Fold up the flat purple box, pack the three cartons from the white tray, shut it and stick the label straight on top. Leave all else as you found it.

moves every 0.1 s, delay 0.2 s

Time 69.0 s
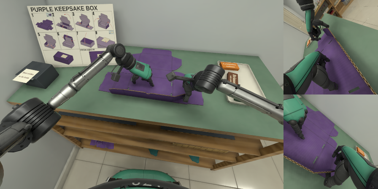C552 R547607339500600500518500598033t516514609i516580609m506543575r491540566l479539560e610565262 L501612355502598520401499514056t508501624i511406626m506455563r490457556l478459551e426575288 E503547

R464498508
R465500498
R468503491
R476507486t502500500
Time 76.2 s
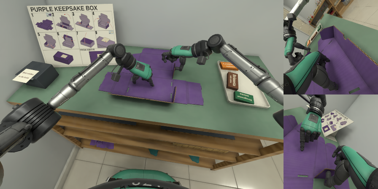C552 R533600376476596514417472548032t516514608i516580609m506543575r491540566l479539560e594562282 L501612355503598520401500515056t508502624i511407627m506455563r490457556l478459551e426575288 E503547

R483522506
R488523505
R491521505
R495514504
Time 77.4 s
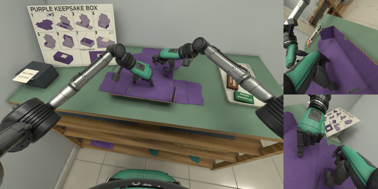C552 R525604377480597513414477546032t516515608i516580609m506543575r491540566l479539560e588562285 L501612355503598520401500515056t508502624i511407627m506455563r490457556l478459551e426575288 E503547

R529484502504483487500
R524487503503487489500
R514493503501493494500
R505499503500497498500
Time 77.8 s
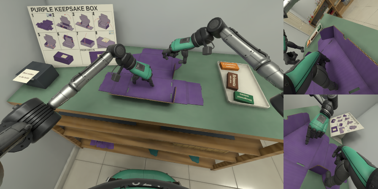C552 R539594377494598516404490524032t516514608i516580609m506543575r491540566l479539560e591554288 L501612355503598520401500514055t508502624i511407627m506455563r490457556l478459551e426575288 E503547

hold
hold
hold
hold
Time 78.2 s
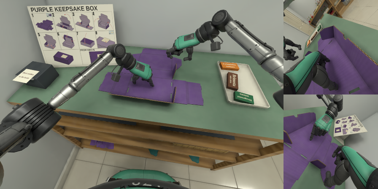C552 R543591377498598518402495517032t516514608i516580609m506543575r491540566l479539560e591552288 L501612355503598520401500514055t508502624i511407627m506455563r490457556l478459551e426575288 E503547

hold
R499503503
hold
R500503503
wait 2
Rt500500501i499501502
Rt501496507i499506509
Rt503488513i499516514
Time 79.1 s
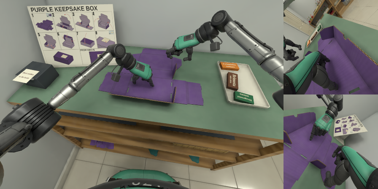C552 R543592377498598518402495518032t516514608i516580609m506543575r491540566l479539560e591552288 L501612355503598520401500515055t508502624i511407627m506455563r490457556l478459551e426575288 E503547

Rt498480513i500519511
Rt498481507i501514505
Rt499488502
Rt500495500i500504500
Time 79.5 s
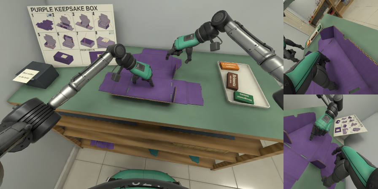C552 R543592377498598518402495518059t516497623i514600624m506543575r491540566l479539560e591552288 L501612355503598520401500514055t508502624i511407627m506455563r490457556l478459551e426575288 E503547

Rt500497499i500502499
hold
R500503503t500506501i500495501
R500506503t500512501i500491500
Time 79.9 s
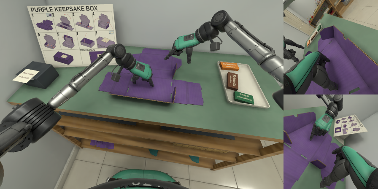C552 R543592377498598518402495518069t515489623i515603625m506543575r491540566l479539560e591552288 L501612355503598520401500514055t508501624i511407627m506455563r490457556l478459551e426575288 E503547

R500508502t500516501i500491500
R500509502t500513500i500493499
R500509502t500512500i500491499
R500508502500500501500t500514500i500489500
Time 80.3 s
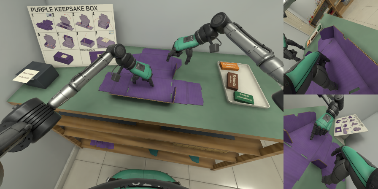C552 R543594377498598518402495518050t515503624i515591626m506543575r491540566l479539560e591552288 L501612355503598520401500514055t508501624i511407627m506455563r490457556l478459551e426575288 E503547

R500508502t500512500i500488500
R501508502t500502500i500497500l500500499
R500509502t501511499i501488499m500500498r499500498l500500498
R500509502t500501500i500496500m500501500r499500500l501500500
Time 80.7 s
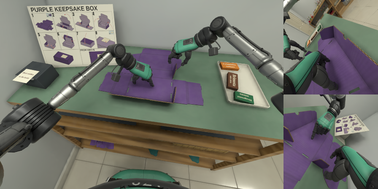C552 R543596377497598518402494518028t515518624i515578625m506543575r491540566l479539560e591554288 L501612355503598520401500515055t508501624i511407627m506455563r490457556l478459551e426575288 E503547

R500508502t500501500i500497500l500500501
R501507502i499502500m500500501r500500501l500500501
R501506502
hold
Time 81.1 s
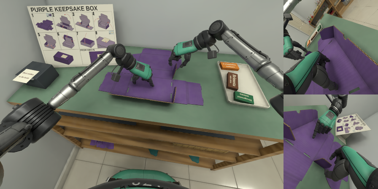C552 R543599376497598518402494518024t515520624i515573625m506544574r490540566l479539560e591555287 L501612355503598520401500514055t508501624i511407627m506455563r490457556l478459551e426575288 E503547

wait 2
Rt500505500i500496500
hold
Rt500505500i500496500
Rt500504500i500496500
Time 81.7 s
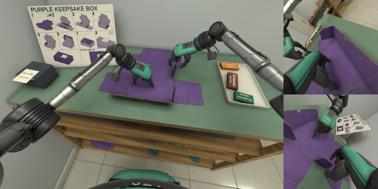C552 R543600376497598518402494518023t515521624i515573625m506543574r490540566l478539560e591556287 L501612355502598520401500514055t508501624i511407627m506455563r490457556l478459551e426575288 E503547

Rt500504500i500496500
Rt500504500i500496500
Rt499504500i500496500
Rt499504500i500496500
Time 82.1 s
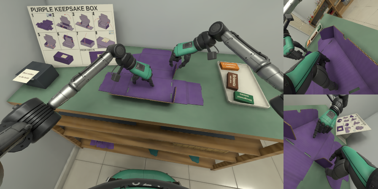C552 R543600376497598518402494518014t516527624i515568625m506543574r490540566l478539560e591556287 L501612355502598520401500514055t508501624i511407626m506455563r490457556l478459551e426575288 E503547

Rt500504500i500495500
Rt500504500i500495500
Rt500504500i500495500
Rt500504500i501495500
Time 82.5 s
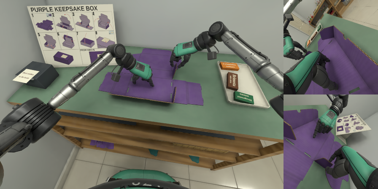C552 R543600376497598518402494518007t515532624i515563625m506543574r490540566l478539560e591556287 L501612355502598520401500514055t508501624i511407626m506455563r490457556l478459551e426575288 E503547

Rt500504500i501495500
Rt500504500i501495500
Rt500504500i500495500
Rt500504500i500495500
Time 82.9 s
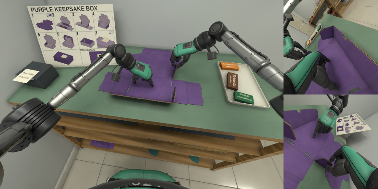C552 R543600376497598518402494518000t515537624i516557626m506543574r490540566l478539560e591556287 L501612355502598520401499514055t508501624i511407626m506455563r490457556l478459551e426575288 E503547

Rt500505498i501494498
R500503503t502516494i503484493m500500497r500500498l501500498
Rt503526488i505476487r500500497
Rt504531485i505476486m500500497r500500497l501500497
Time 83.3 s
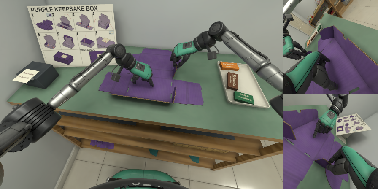C552 R543600376497598518402494518000t515539625i516553626m506543574r490540566l478539560e591556287 L501612355502598520401499514055t508501624i511406626m506455563r490457556l478459551e426575288 E503547

Rt504534484i506474485m500500497r500500497
Rt504532485i506471485m500500497r500500497l501500497
R499501501t504530486m500500497r500500497
R498497494500499499500
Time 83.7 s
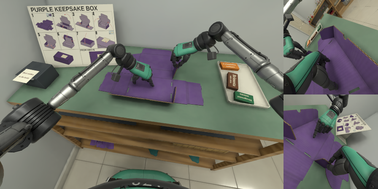C552 R543600376497598518402494518000t515541624i517552625m506544570r490540563l479539557e591556287 L501612355502598520401499514055t508501624i511406626m506455563r490457556l478459551e426575288 E503547

R496494487501498499500m500500497r500501497l500500498
R494494481502499497500
R493495478502501496500i506469484m500500497r500501497l500501498e522497485
R491497476502502495500
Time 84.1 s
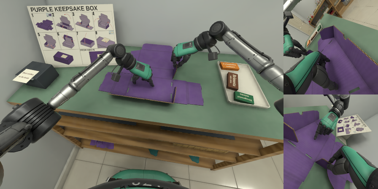C552 R543598373498598519401495516000t515541624i516553626m506544567r490540560l479539554e594556284 L501612355502598520401499515055t509501625i512406626m506455563r490457556l478459551e426575288 E503547

R490499476503503494500
R489503476504505495500i507468483m500501498r500501499l500501499
R489506476505507497500
R489509477507508498500
